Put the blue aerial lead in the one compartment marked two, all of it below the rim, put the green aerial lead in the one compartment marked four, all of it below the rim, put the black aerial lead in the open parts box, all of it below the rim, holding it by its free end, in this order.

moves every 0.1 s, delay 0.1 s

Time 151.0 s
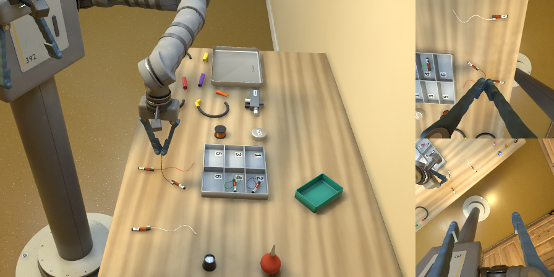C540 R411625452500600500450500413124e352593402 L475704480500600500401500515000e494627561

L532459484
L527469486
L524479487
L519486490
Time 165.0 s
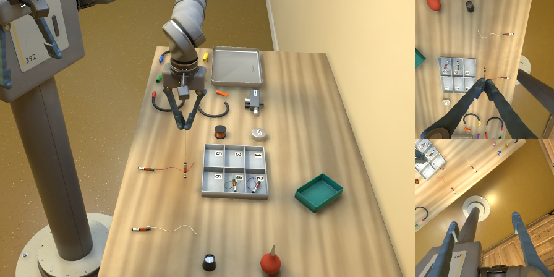C540 R411625452500600500450500413124e352593402 L490677473500600500401500515000e489611556

hold
hold
hold
hold
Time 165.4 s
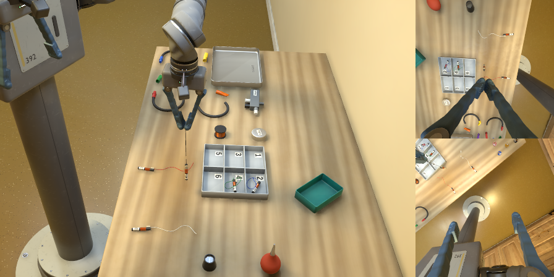C540 R411625452500600500450500413124e352593402 L490677473500600500401500515000e489611556

hold
hold
L504499500500499499500
L509498499499497498500
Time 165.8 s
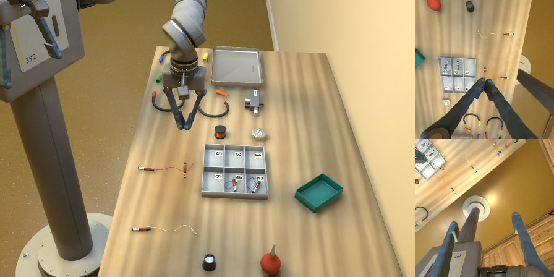C540 R411625452500600500450500413124e352593402 L490677473500600500401500515000e489611556

L517497498497494496500
L525496497495491494500
L535497495492487491500
L545498493489484488500
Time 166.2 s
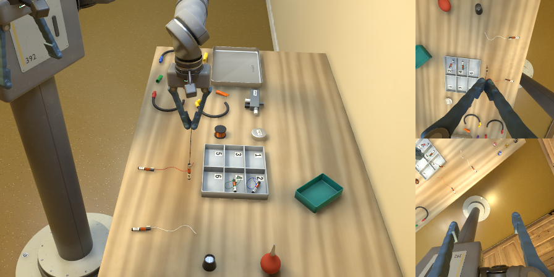C540 R411625452500600500450500413124e352593402 L496676472505600497400505508000e490610557

L555499492487481486500
L564498492485478485500
L572498491483477486500
L578497490481477486500
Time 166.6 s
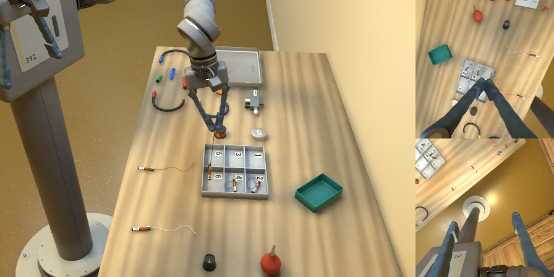C540 R411625452500600500450500413124e352593402 L513676470520597486403518486000e491612561

L582498490480478486500
L583498490479479487500
L584498490478479487500
L583498490477480488500
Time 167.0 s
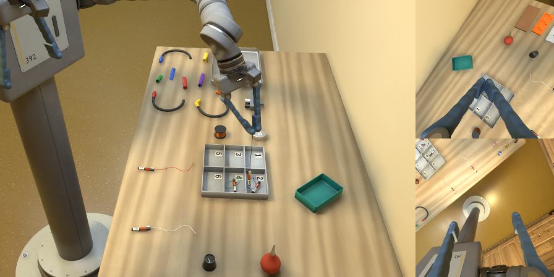C540 R410625452500600500450500413124e352593402 L538675466538589474412525459000e494618565

L579498491477481489500
L574498491477483490500
L567498492480486491500
L559499492483489492500
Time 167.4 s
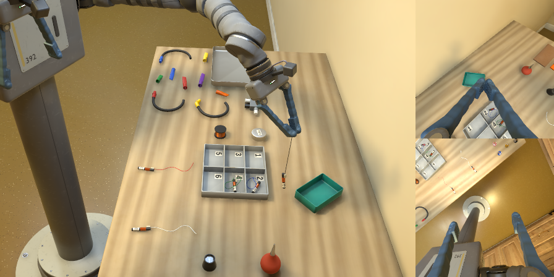C540 R411625452500600500450500413124e352593402 L563675464553576463426521437000e495626564

L547504492487492494500
L535512492491495496500
L525519494
L518526497
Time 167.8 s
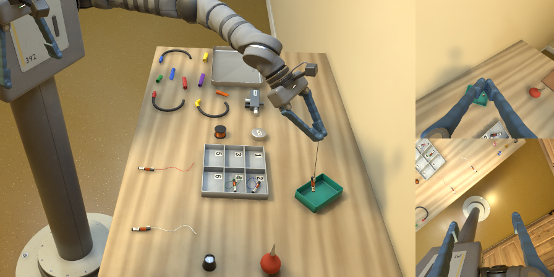C540 R411625452500600500450500413124e352593402 L577676461560568458433516428000e493633560

L510525496
L503523497
L501517502
L503513511
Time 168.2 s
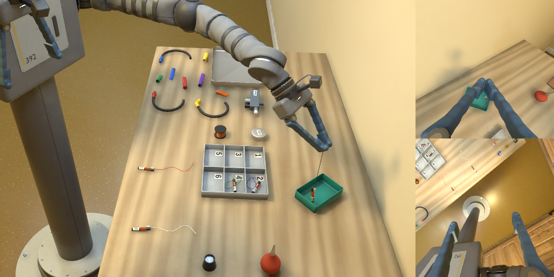C540 R411625452500600500450500413124e352593402 L580684460561567458433515427000e492638556

L512511517
L518510516
L518513512
L514516508
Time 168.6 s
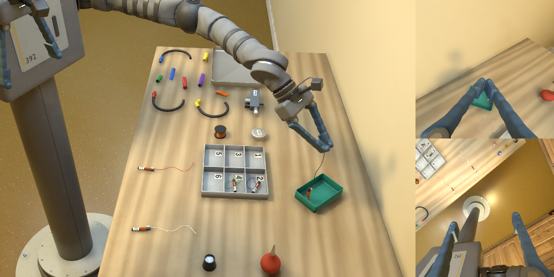C540 R411625452500600500450500413124e352593402 L584687465561567458433516427000e492640558

L507521505
L504524504
L506529508
L510530513
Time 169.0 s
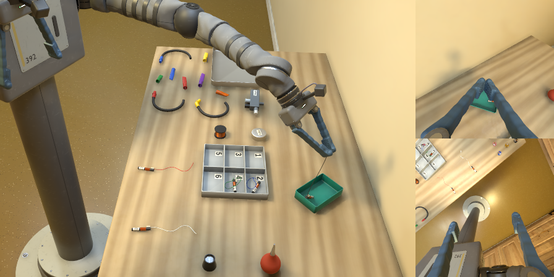C540 R411625452500600500450500413124e352593402 L587694466561567458433515427000e492643556

L510522513
L506513509
L503504504
hold
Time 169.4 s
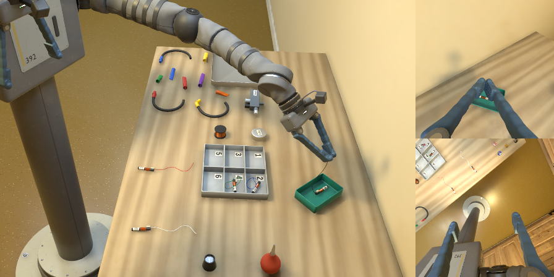C540 R411625452500600500450500413124e352593402 L589701470561567458433516427000e491648557

hold
hold
hold
hold
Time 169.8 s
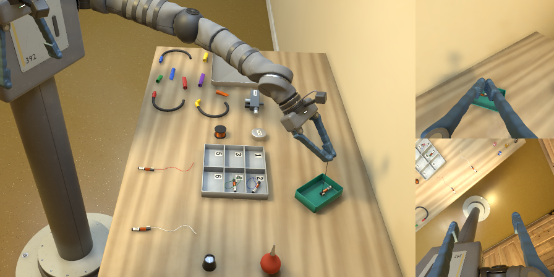C540 R411625452500600500450500413124e352593402 L589701470561567458433516427000e491648557

hold
hold
hold
hold
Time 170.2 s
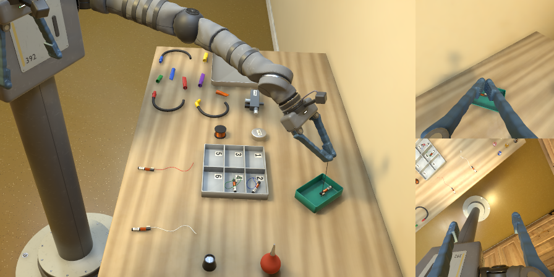C540 R411625452500600500450500413124e352593402 L589701470561567458433516427000e491648557

hold
hold
hold
hold
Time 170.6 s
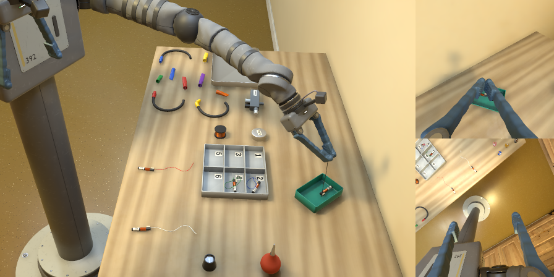C540 R411625452500600500450500413124e352593402 L589701470561567458433516427000e491648557

hold
hold
hold
L495505504498499498500
L491510508497499497500
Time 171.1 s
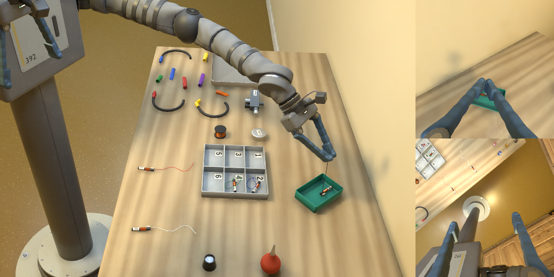C540 R411625452500600500450500413124e352593402 L589701470561567458433516427000e491648557

L488517512495499495500
L489520512495499495500
L494523510494499495500
L501526509494499495500
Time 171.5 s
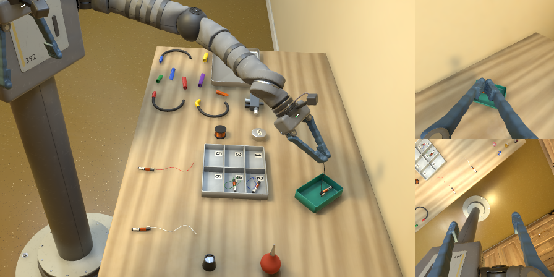C540 R411625452500600500450500413124e352593402 L587705473565562456435516426000e493651567

L510528508494499495500
L516531508495499495500
L520531506495499495500
L521530504495499495500
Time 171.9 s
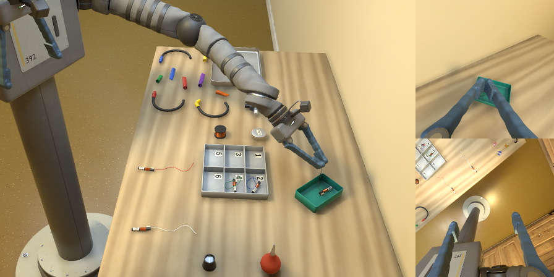C540 R411625452500600500450500413124e352593402 L588713476568556453436514424000e492659569

L516527503496500496500
L510524503
L502519498
L494517492
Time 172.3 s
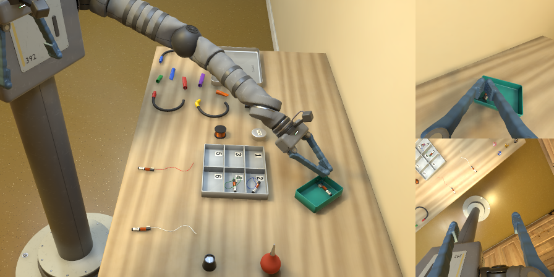C540 R411625452500600500450500413124e352593402 L594722477571551451437514423000e488664563

L487514482
L484513476
L481512472
L481511473
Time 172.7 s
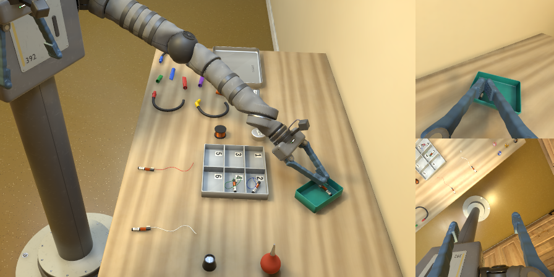C540 R411625452500600500450500413124e352593402 L591727473571551451437514424000e486667558

L485507480
L491504488
hold
L499501498
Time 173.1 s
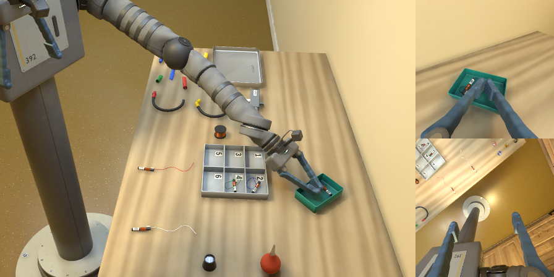C540 R411625452500600500450500413124e352593402 L586730466571551451437514423000e482669552

hold
hold
hold
hold
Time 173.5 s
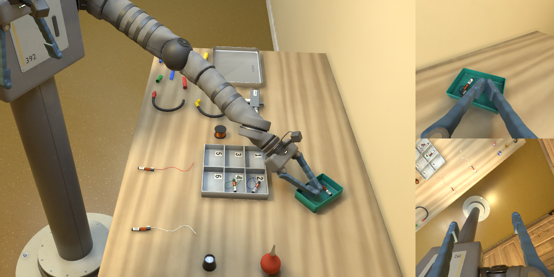C540 R411625452500600500450500413124e352593402 L586730465571551451437514423000e482669551

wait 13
L500500500500500500513
hold
hold
hold
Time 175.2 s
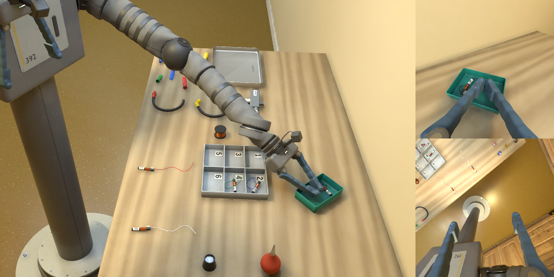C540 R411625452500600500450500413124e352593402 L586730465571551451437514423010e482669551

hold
hold
L499491501
L497482502
L493469506503499505500
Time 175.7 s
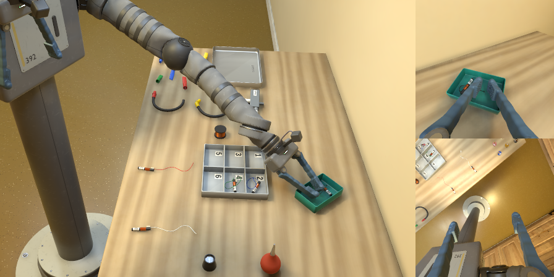C540 R411625452500600500450500413124e352593402 L586729465571551451437514423013e482669552

L486461510507500510500
L477455515511500516500
L467454521514501520500
L460453526515501522500
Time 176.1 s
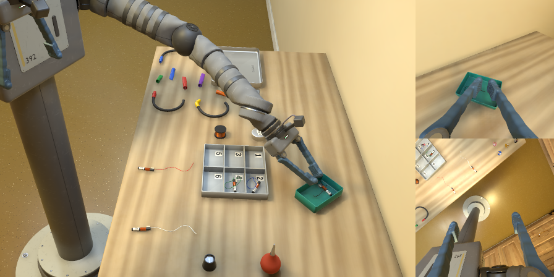C540 R411625452500600500450500413124e352593402 L582717469566560456437513424013e489662562

L456455529515501523500
L458461527514501521500
L464468524512501518500
L472477518509501514500
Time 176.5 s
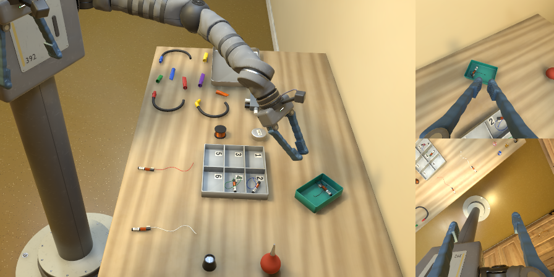C540 R411625452500600500450500413124e352593402 L569703477551579466434510426013e495647572

L480484514507500511500
L487492508
hold
L497499501
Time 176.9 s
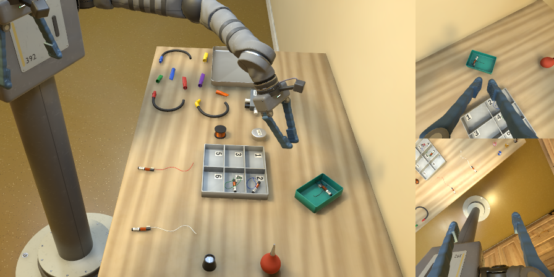C540 R410625452500600500450500413124e352593402 L563698481542586471433508426013e497639574

hold
hold
hold
hold
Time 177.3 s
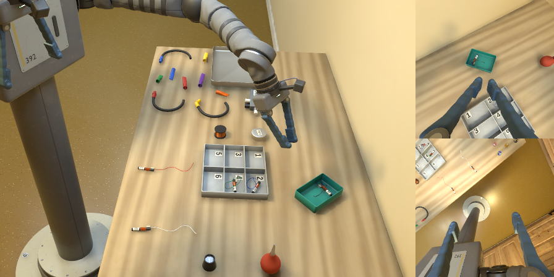C540 R411625452500600500450500413124e352593402 L562698481541587472433508426013e497639574

hold
hold
hold
hold
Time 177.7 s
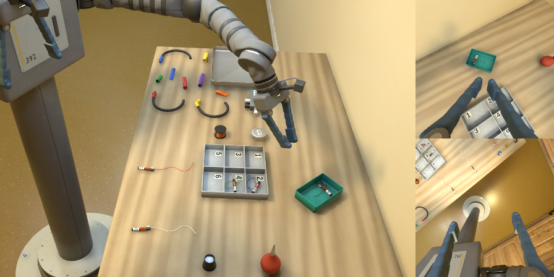C540 R411625452500600500450500413124e352593402 L562698481541587472433508426013e497639573

hold
hold
hold
hold
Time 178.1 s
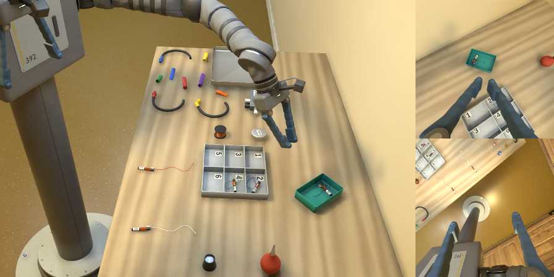C540 R411625452500600500450500413124e352593402 L562698481541587472433508426013e497639573

done
